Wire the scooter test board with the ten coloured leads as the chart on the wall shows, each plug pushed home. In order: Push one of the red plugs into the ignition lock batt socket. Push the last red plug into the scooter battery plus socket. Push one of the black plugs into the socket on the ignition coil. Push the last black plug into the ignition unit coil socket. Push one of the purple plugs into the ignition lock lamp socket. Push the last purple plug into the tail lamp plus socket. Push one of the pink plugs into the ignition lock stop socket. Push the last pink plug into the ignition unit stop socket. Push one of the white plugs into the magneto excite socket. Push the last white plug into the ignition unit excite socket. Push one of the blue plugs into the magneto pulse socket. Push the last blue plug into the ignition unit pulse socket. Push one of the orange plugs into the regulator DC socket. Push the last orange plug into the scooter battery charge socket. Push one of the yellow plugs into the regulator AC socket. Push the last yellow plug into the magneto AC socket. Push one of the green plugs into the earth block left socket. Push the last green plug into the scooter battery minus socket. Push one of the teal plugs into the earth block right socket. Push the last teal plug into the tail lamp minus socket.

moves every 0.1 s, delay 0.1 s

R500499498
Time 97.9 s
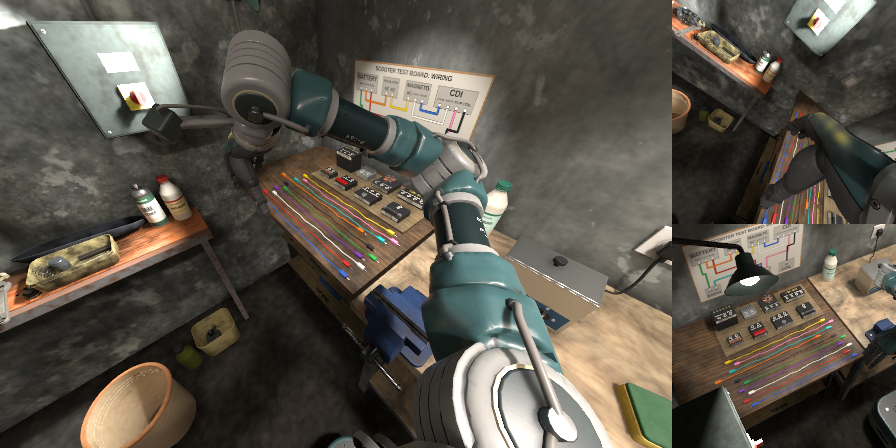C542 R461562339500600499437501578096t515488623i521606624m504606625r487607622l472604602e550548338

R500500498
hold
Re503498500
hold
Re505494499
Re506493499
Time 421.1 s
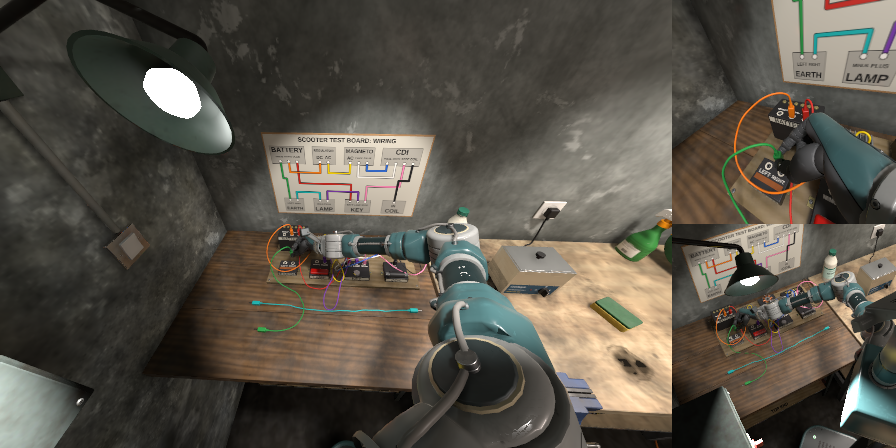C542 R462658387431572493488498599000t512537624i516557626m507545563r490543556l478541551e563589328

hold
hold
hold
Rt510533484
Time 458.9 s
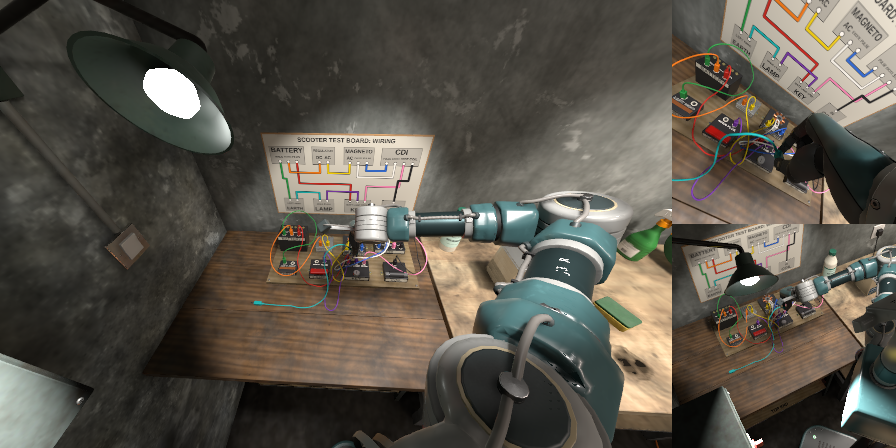C542 R510628366491600501503499600000t515537624i516558625m507545563r490542556l478541551e590561316

R454499520501500517500e479501520
R454499520501500517500
R454500521502500517500
R454504520502500517500
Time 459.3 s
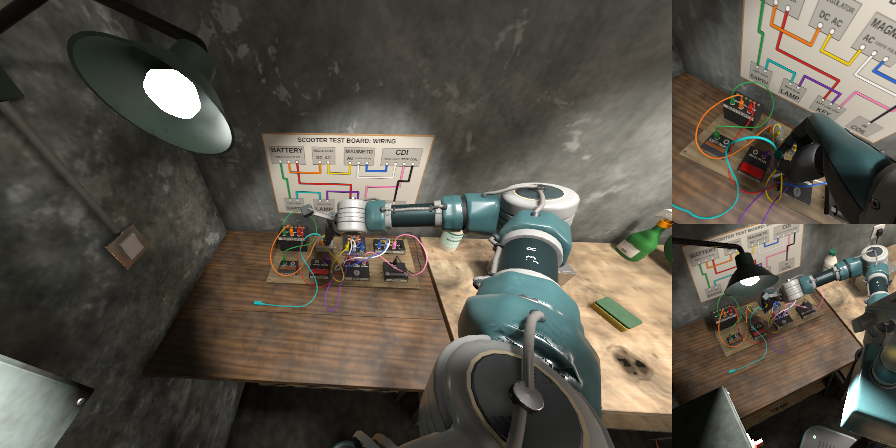C542 R489628375467595502504499600000t515537624i516558625m507545563r490542556l478541551e580562324

R455510519501500517500
R464524516501501517500
R477539511502501517500
R489548505502500516500
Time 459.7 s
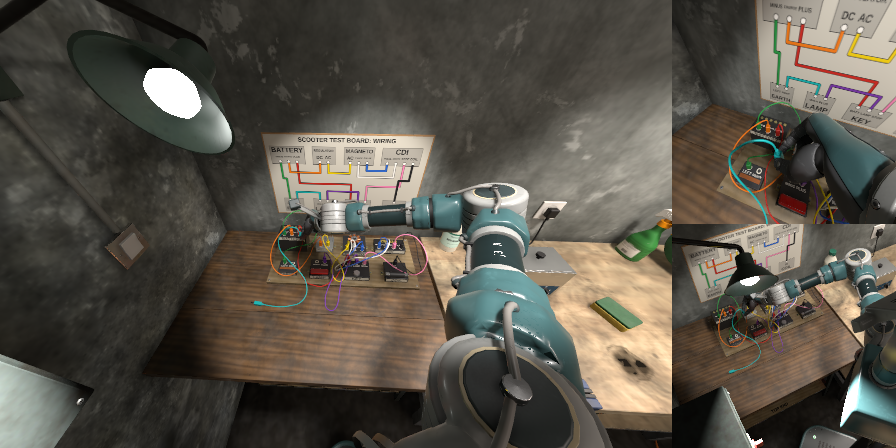C542 R473632383448585503504499600000t515537624i516558625m507545563r490542556l478541551e572567329

R497549501501500514500t505527488r500501500
R500544499501500510500
R500536498501500505500e492524497
R500524498
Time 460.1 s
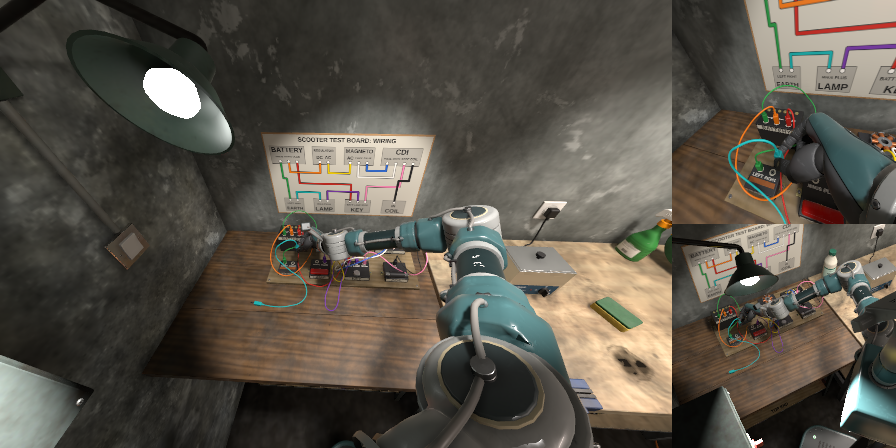C542 R469652385432573504505499600000t515537624i516558625m507545563r490543556l478541551e568580328

hold
R501502499
hold
hold
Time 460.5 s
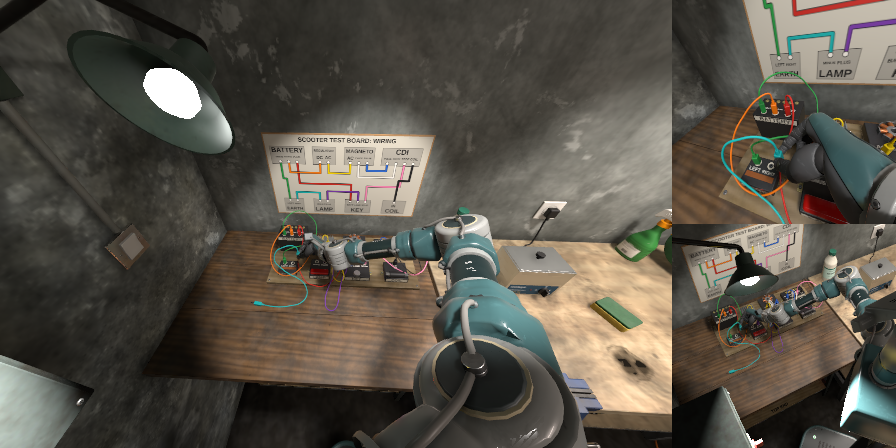C542 R469658385431572505505498600000t515537624i516558625m507545563r490543556l478541551e567584328

hold
R490496499499500500500
R482495500
R482502501499500500500
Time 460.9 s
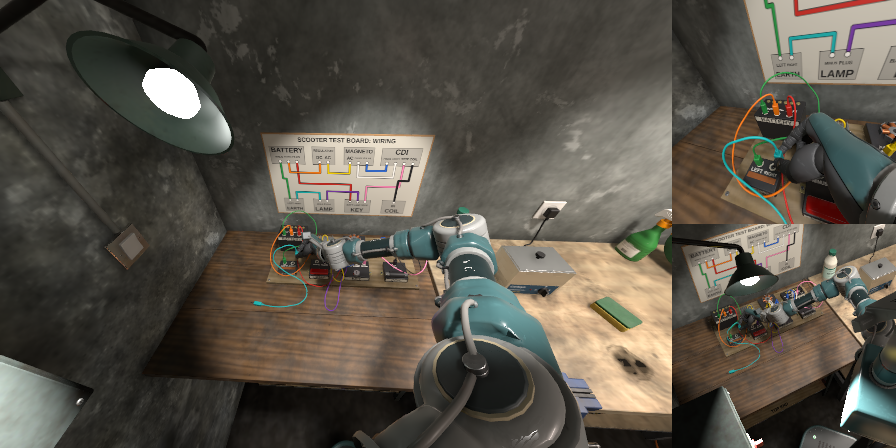C542 R465657385431572504505499600000t515537624i516558625m507545563r490543556l478541551e564584329

R487512500499500500500t503528487
R493516499499500500500
R498515498
R501512499
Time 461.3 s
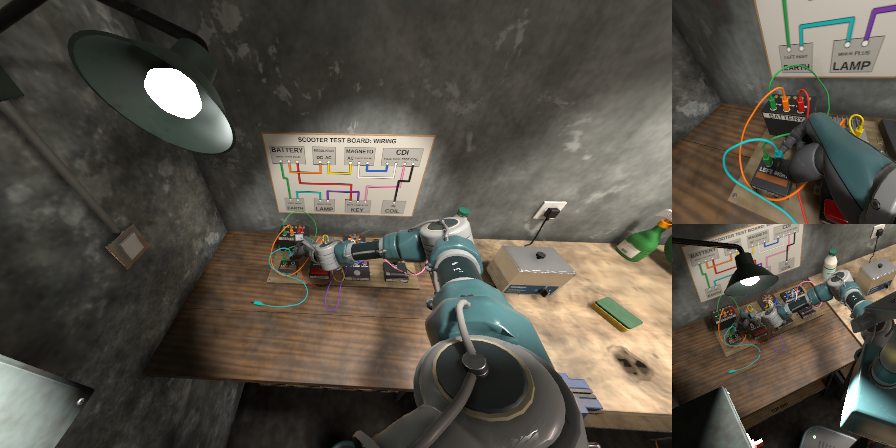C542 R462662386431572503505500600000t514537624i516558625m507545563r490543556l478541551e560587330

R500509498
hold
R500502499
hold
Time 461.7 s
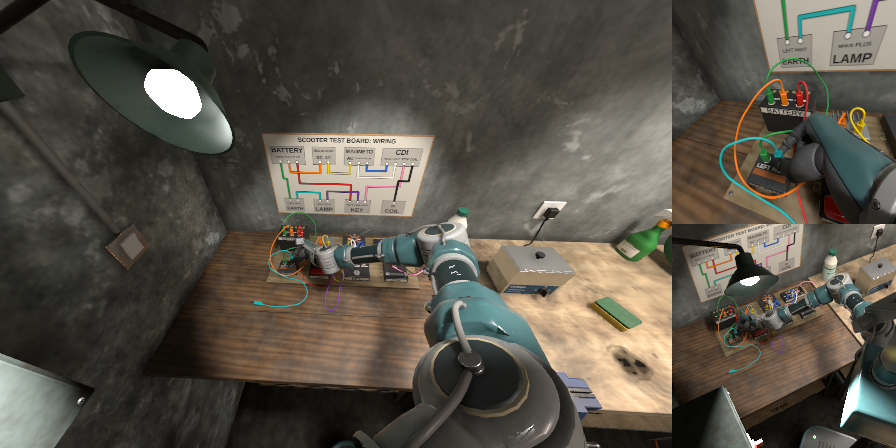C541 R462665386430572503505500600000t514538624i516558625m507545563r490543556l478541551e559590329

hold
hold
R500504498
R500508498
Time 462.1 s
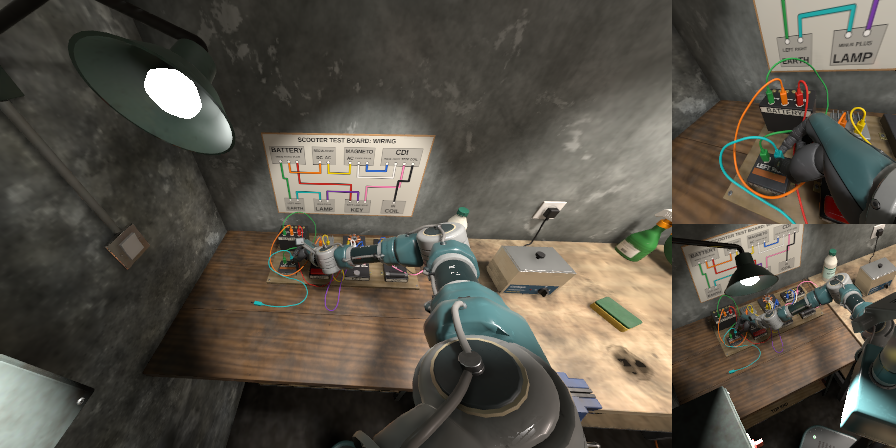C542 R462666386431572503505501600000t514538624i516558625m507545563r490543556l478541551e559590329

R500510497
R500512495
R499515495
R498515495e494506499
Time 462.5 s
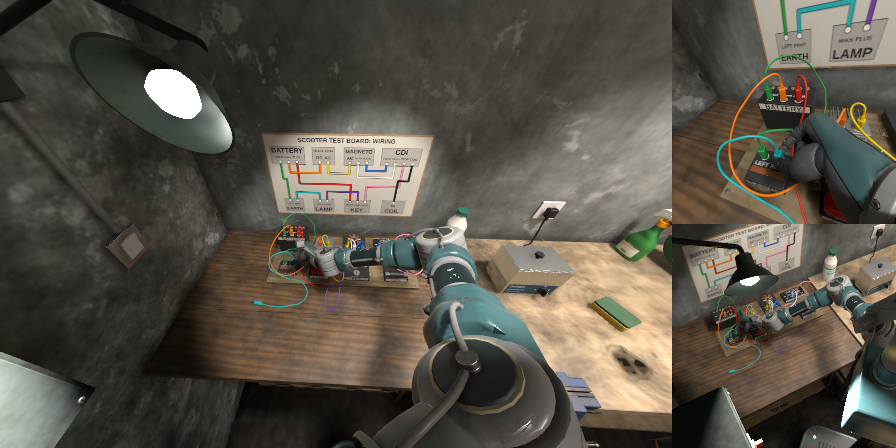C541 R461668386430571504505500600000t516538624i516558625m507545563r490543556l478541551e558593329

Re495505500
R498514495
hold
hold
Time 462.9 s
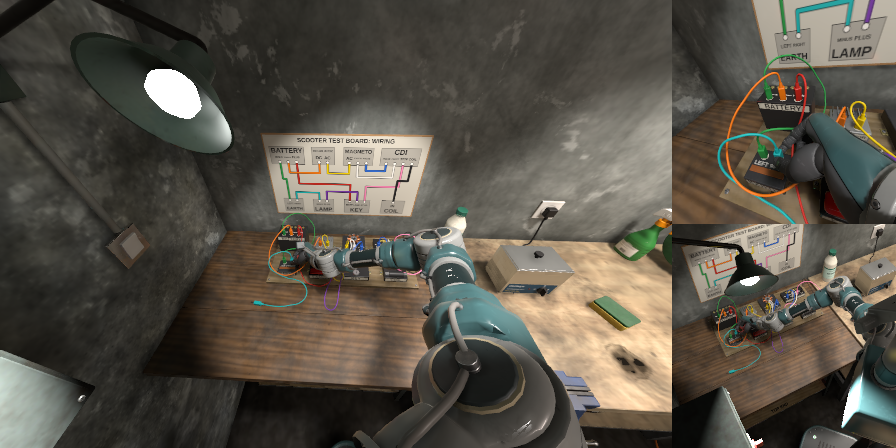C541 R461668387430571504505499600000t517538624i516558625m507545563r490543556l478541551e557593329

R499505497499500499500t502526488i505473487
R501497499500500500500t500519492i503480491m500500502r500499502l500500501
R505489499t499504498i501493497m500497504r500498506l500499503
R511479497t500495500i500503500m499499509r500498505l500499505
R513462496t500493501i499503500r500499507l501499504
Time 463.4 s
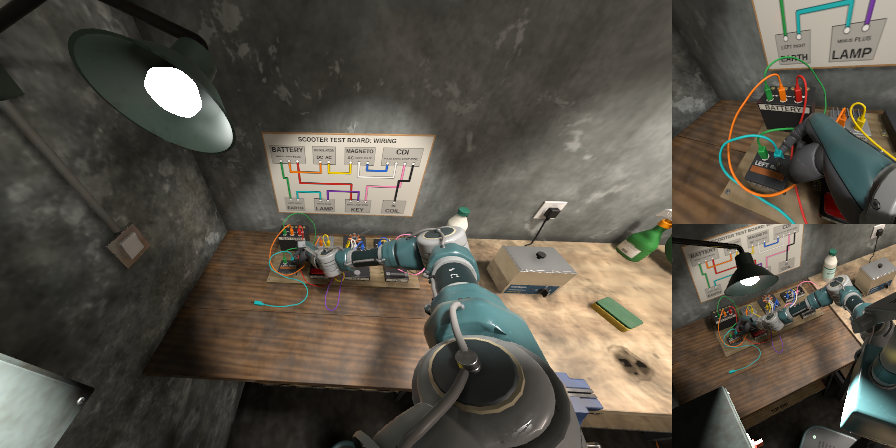C542 R463667385430571504505500600000t515537624i516559625m507544565r490542559l478541552e560591328

R511451494500501500500t500494501i499504501m500501505e520467503
R503448493500502500500t500497500i500502500m500500502r500499503l500500502e514467504
R495447491500502499500m500500502l500500502
R487452482499502499500r500500501
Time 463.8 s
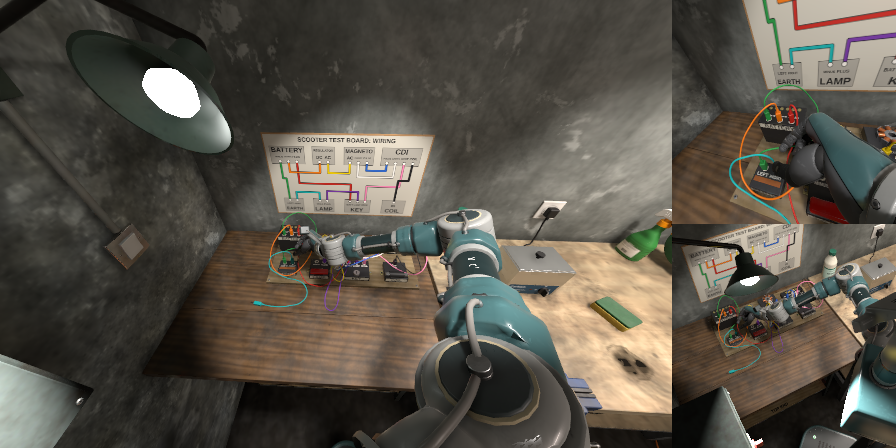C542 R466646384430571506507499600007t515531624i515563625m506543573r490540565l478540557e568577329

R481460471499502499500
R474474461500502499500l500500501
R470488456500502499500
R468503454500502499500e474513508
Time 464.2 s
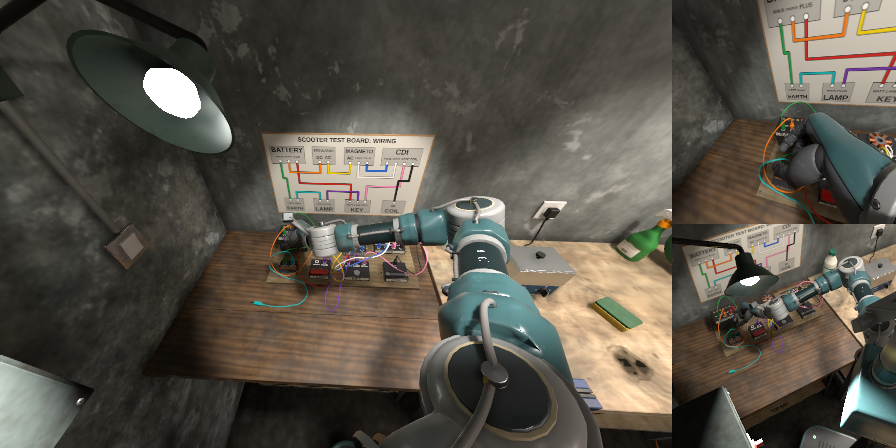C542 R459632374431572507510500599007t515531624i516563625m506543574r490540566l478540558e568574330

R470516456500503499500l501499501e470519507
R474530463e469524504
R479540470500502500500e471528500
R485548477500503500500e474530496
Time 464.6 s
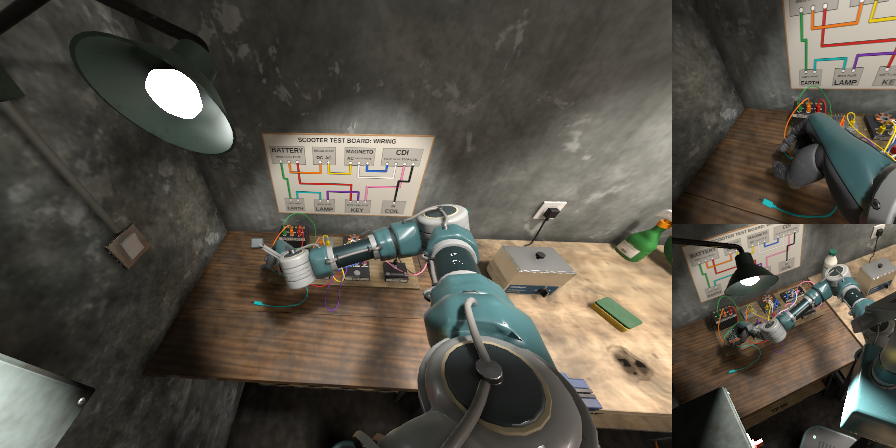C542 R446640355433573510514500599007t515531624i516563625m506543574r490540566l479539560e553585333

R489551482500503499500e477531493
R491549485500502499500e480528492
R492544487500502499500e484530488
R493536489e490530485
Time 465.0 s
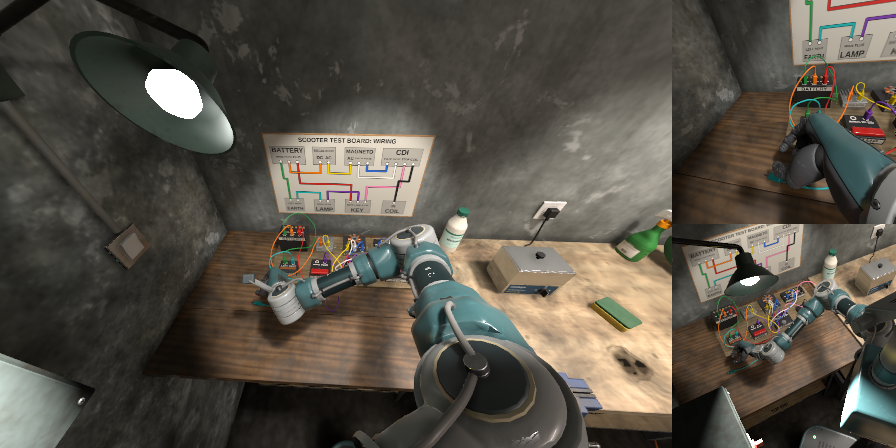C542 R442659349434574512517500598007t515531624i516563625m506543574r490540566l479539560e545595331

R496529491e495526485
R498516495e498515491
hold
hold
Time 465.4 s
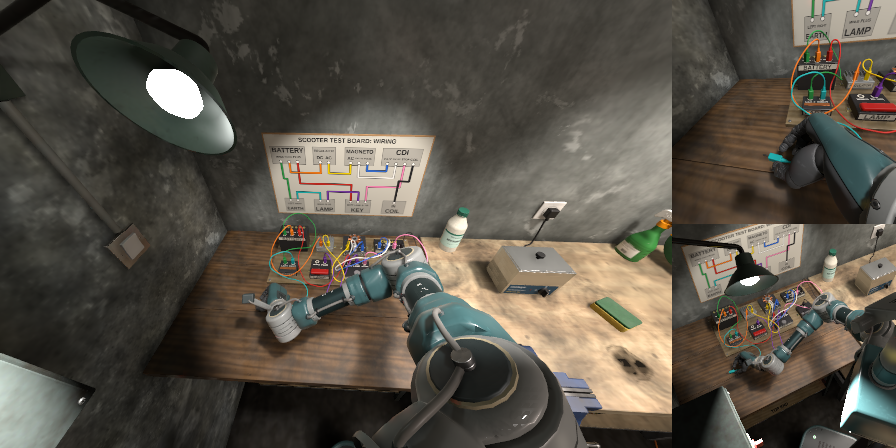C541 R440672346434574513519500598007t515531624i516563625m506543574r490540566l479539560e542606325

hold
R496505502
R493511506
R494514505
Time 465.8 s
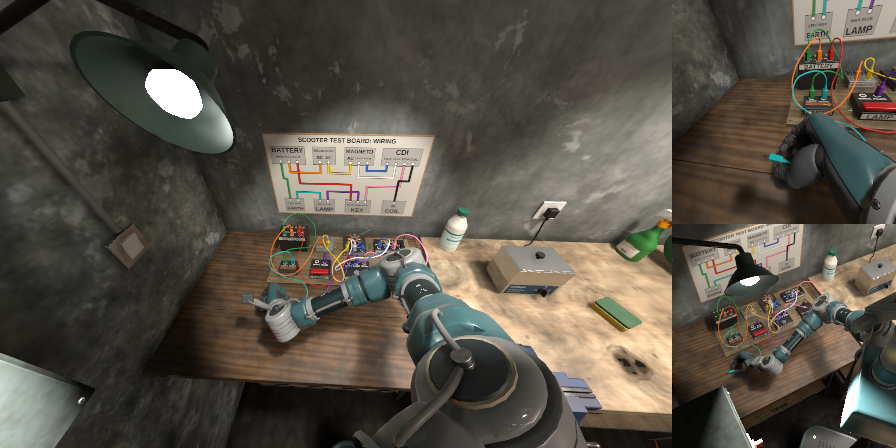C541 R438674347434574513519500598007t515531624i516563625m506543574r490540566l479539560e540607325

R498512502500501499500
R500507499
R500501499500500500500
hold
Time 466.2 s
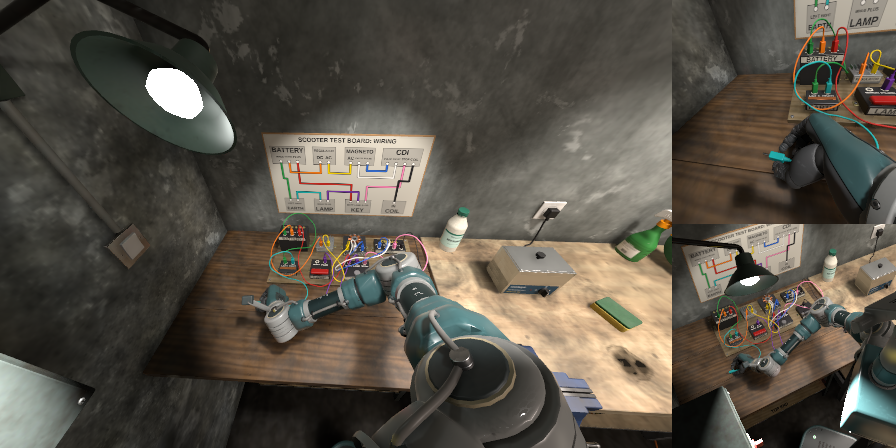C541 R438677348435575513519500598007t515531624i516563625m506543574r490540566l479539560e539608324

hold
R500500499
R499501499
hold
hold
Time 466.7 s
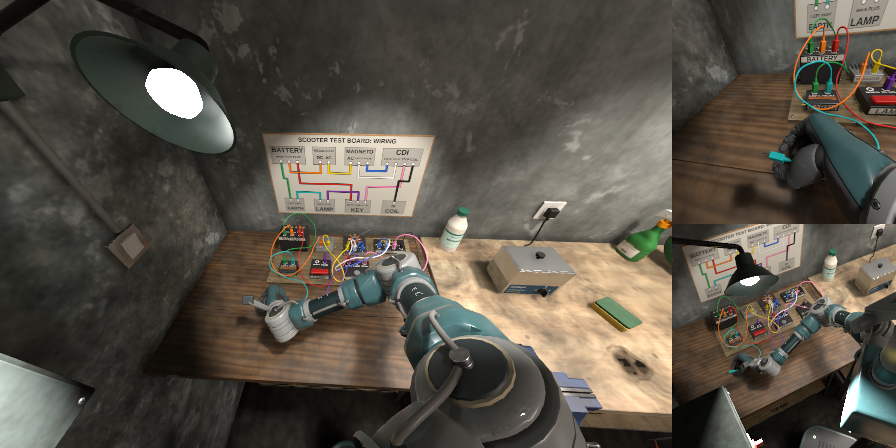C541 R437678348434574513519500598007t515531624i516563625m506543574r490540566l479539560e539608324

Rt500500501
hold
hold
R500499499
hold
R500499499
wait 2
Rt500506500i500497501
hold
Rt500506500i500495500
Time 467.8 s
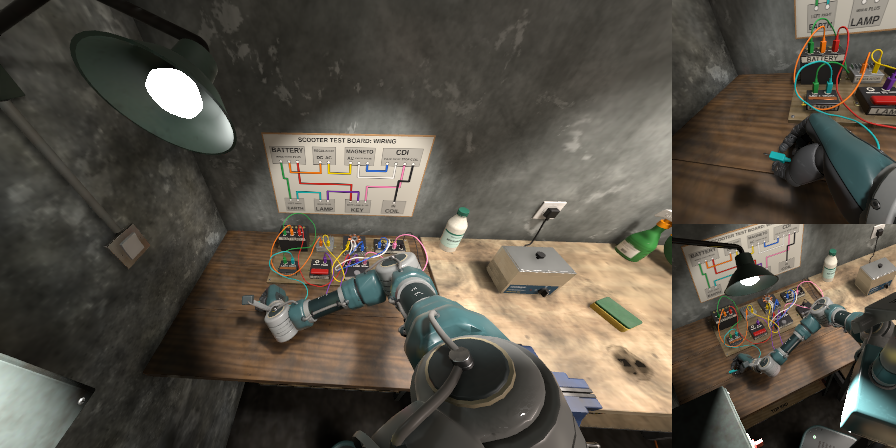C541 R437677348434574513519500598006t515532625i516562626m506543574r490540566l479539560e539608324

Rt500504499i501493499
Rt500507497i501492497r500500499
Rt502519493i503482493m500500497r500500497l500500498
Rt503529487i505473487
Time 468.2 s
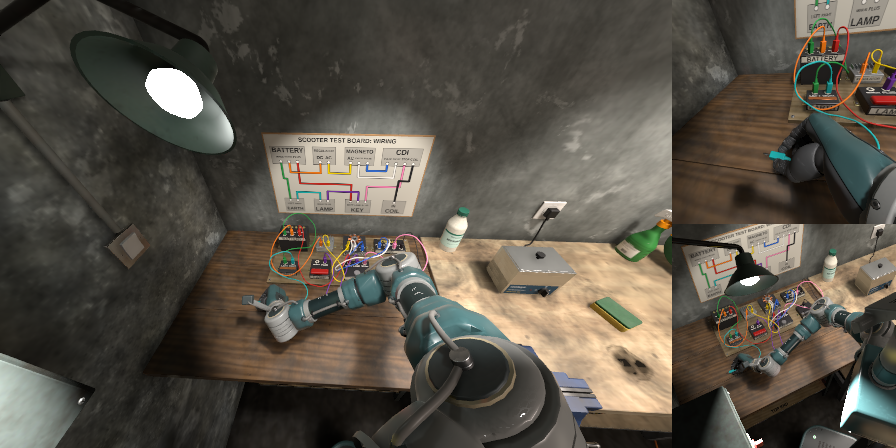C541 R437677348434574513519500598000t515536625i516558626m506544574r490540566l479539560e539608324

Rt504530486i506472486m500500497r500500497l501500497
Rm500500497r500500497
Rm500500497r500500497l501501497
Rm500500497r500500497
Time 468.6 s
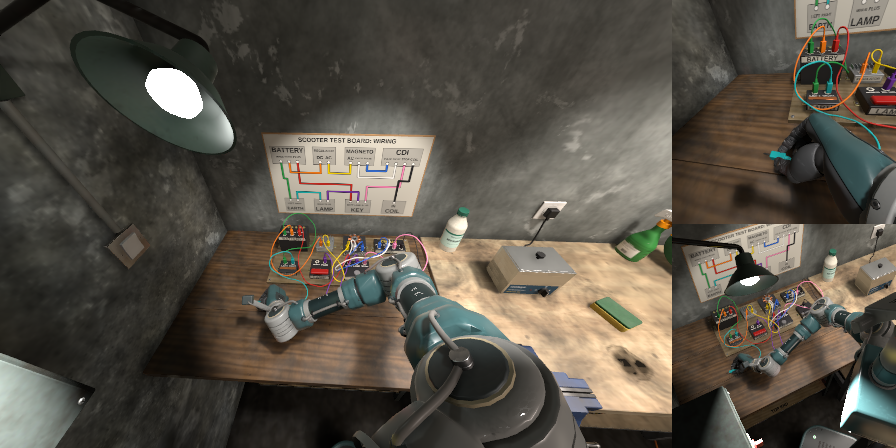C541 R437678348434574513519500598000t515538624i516558625m506544570r490540562l479539556e539608324

Rm500500497r500500497l500500498
R500493499500500499500i506471486m500500497r500501497l500500498
R501484500499499496500
R501474502499498492500m500500497r500501498l500501498
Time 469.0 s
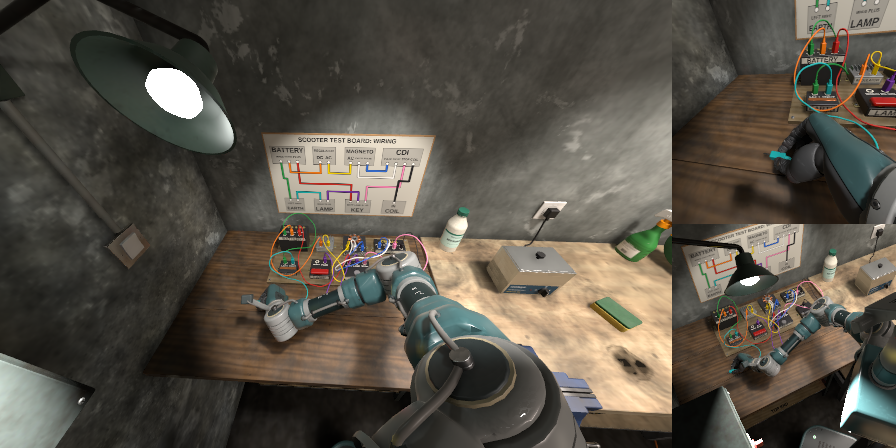C541 R438675348436576512518500598000t515538624i516558625m507544566r490541558l479540553e540607325

R501469502498497486500
R502467503498496482500
R504468505498495481500m500501498r499501499l500501499
R507470508498495481500
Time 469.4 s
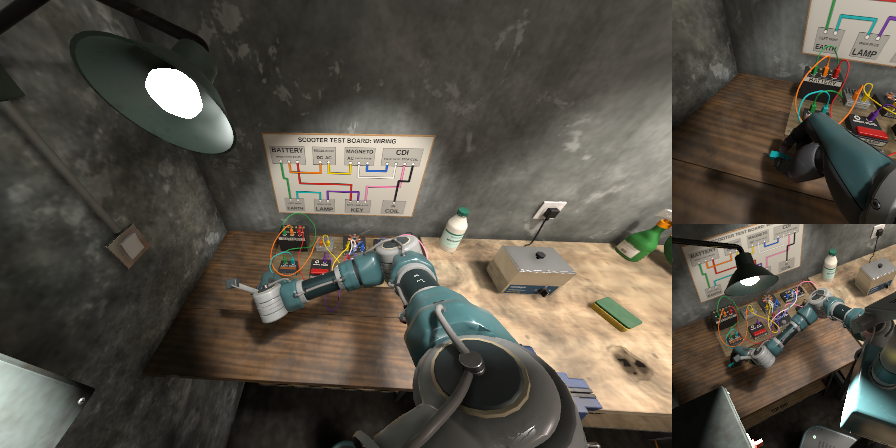C542 R440662350455589506513499599000t515538624i516558626m507544564r490541557l478541552e538597331

R510472510499496481500
R513475512500496481500r500502499e494475511
R514478514500495481500
R516481516501495481500
